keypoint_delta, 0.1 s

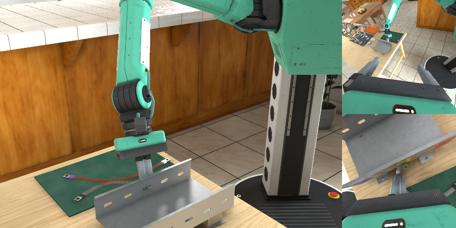R -54 509 782, 18 90 -40, -92 1 -38, 0. L 502 124 807, -78 59 19, 46 34 82, 110. Camera 526, 0 39 92, 100 0 0

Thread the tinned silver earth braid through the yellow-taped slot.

R503488490495508520486508517 L501500499499501501499500501
